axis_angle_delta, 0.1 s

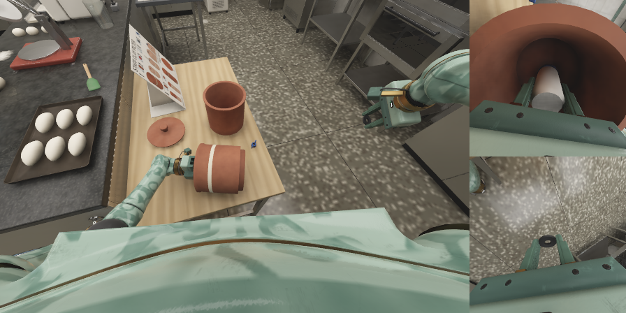R 414 -455 271, 34 -10 -93, 94 -2 35, 32. L 360 52 92, -14 -99 0, 0 0 100, 49. Base. Camera 103 -4 650, 48 -4 -88, -7 -100 0

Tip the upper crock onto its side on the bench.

right position: 0.2 4.8 -2.8; rotation: 0.99 0.00 0.10 9.6; gripper: 2.2
left position: 0.0 -0.2 0.0; rotation: 0.88 -0.24 0.41 0.3; gripper: 3.9
base: 0.0 0.0 0.0
